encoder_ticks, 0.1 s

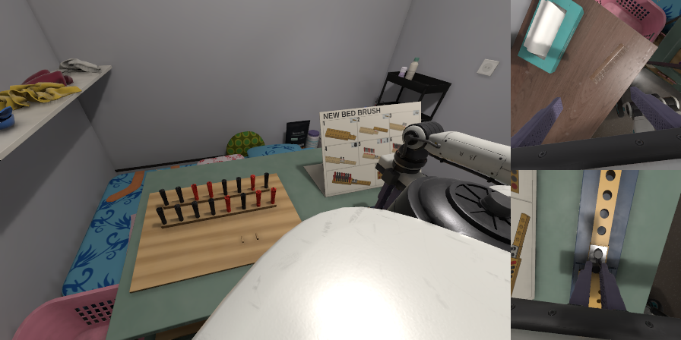R joints 98 139 -106 99 -98 81 -88, 50 -659 812, 0 0 -100, -76 65 0, 15. L joints -42 130 43 82 119 -88 20, 491 385 1043, 0 0 -100, 0 -100 0, 128. Torso joints 332. Base. Head -55 38. Camera 119 -71 1314, 45 -65 -62, -82 -57 0
3160,3629,847,3176,936,2966,1052,15,1567,3528,2543,2984,3402,1046,2271,128,332,0,0,2048,1422,2481

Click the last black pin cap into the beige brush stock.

3160,3629,847,3176,935,2966,1052,34,1567,3528,2543,2984,3402,1046,2271,128,332,0,0,2048,1422,2481
